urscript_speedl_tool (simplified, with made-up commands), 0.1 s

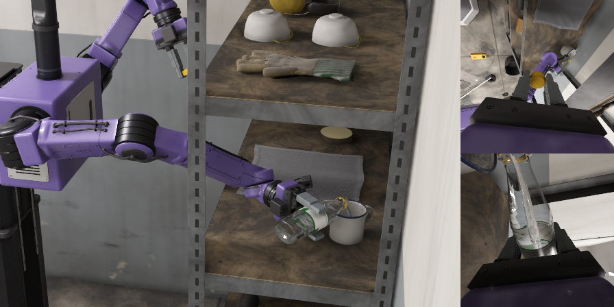R 213 872 1487, 61 5 -79, 4 -100 -3, 59. L -91 631 1804, 38 86 -34, 89 -44 -14, 30. Camera 979, 1 43 90, 100 -2 0

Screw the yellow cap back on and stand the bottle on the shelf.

right: speedl(in_tool([0.000, 0.000, 0.000, -0.02, 0.00, -0.05]), a=5)
right: rq_move(107)
left: speedl(in_tool([0.000, 0.000, 0.000, 0.00, 0.00, 0.00]), a=5)
left: rq_move(193)
